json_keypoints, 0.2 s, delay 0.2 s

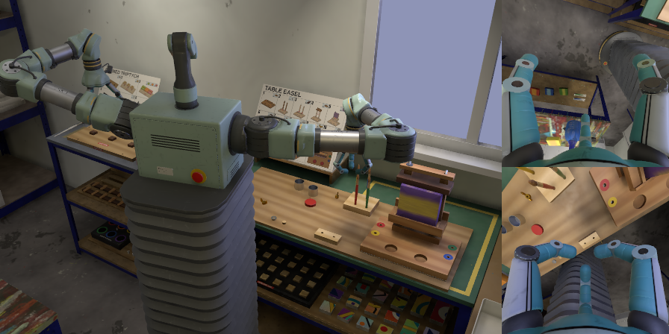R 341 -438 260, 0 -1 -100, -98 -18 0, 30, tips 0 -23 133, 20 11 132, -20 11 132. L 243 459 441, 0 0 -100, 48 -88 0, 142, tips 0 82 147, 71 -41 147, -71 -41 147. Base. Camera -1136 -600 1131, 81 29 -50, 32 -95 -3
{"right": {"points": [341.2, -437.0, 380.1, 365.8, -433.7, 260.1, 317.0, -442.9, 260.2], "thumb": [0.0, -23.0, 132.6], "index": [19.9, 11.1, 132.4], "middle": [-19.7, 11.5, 132.3]}, "left": {"points": [243.3, 459.8, 560.7, 281.8, 388.2, 440.9, 204.6, 530.7, 440.5], "thumb": [0.0, 82.0, 146.6], "index": [71.1, -41.0, 146.5], "middle": [-71.1, -41.0, 146.6]}, "base": [0.0, 0.0, 0.000]}

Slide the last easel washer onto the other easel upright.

{"right": {"points": [332.3, -331.8, 296.2, 355.9, -323.3, 176.3, 309.6, -340.6, 176.1], "thumb": [0.0, -22.8, 132.6], "index": [19.1, 10.6, 132.3], "middle": [-19.8, 11.6, 132.2]}, "left": {"points": [243.2, 460.2, 560.7, 281.8, 388.5, 441.0, 204.5, 531.0, 440.4]}}
